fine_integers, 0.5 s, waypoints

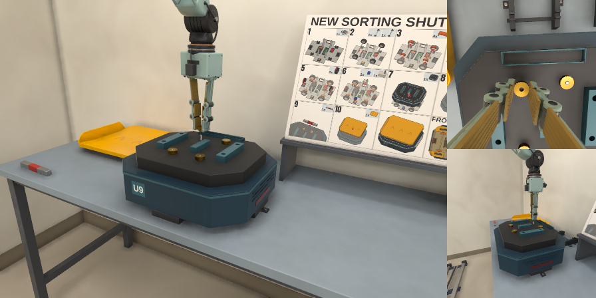R 948 47 220, 0 0 -100, -19 -98 0, 28. Base. Camera 52 -495 510, 84 42 -34, 46 -89 3
94840,4659,21996,31261,-2940,-33,2770,0,0,0

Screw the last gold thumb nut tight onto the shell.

94883,4720,20109,31251,-3199,-23,1603,2,23,-6
